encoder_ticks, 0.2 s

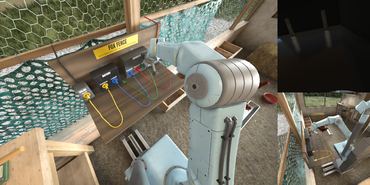R joints -60 37 7 78 -4 50 -44, 312 607 68, 0 42 -91, 100 1 0, 19. Torso joints 432. Camera -18 240 506, 33 43 -84, 80 -60 0
1361,2470,2125,2937,2001,2617,1547,19,432

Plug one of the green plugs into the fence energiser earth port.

1359,2466,2124,2941,2000,2617,1551,24,432
